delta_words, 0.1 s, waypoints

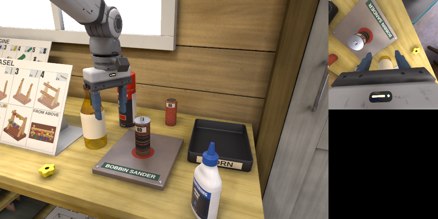R -139 248 531, 0 100 -1, -75 -1 -66, 63. Camera 418, 1 41 91, 100 -2 0

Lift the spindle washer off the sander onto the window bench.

R right 68 down 3 away 24 tipaway 1 cw 4
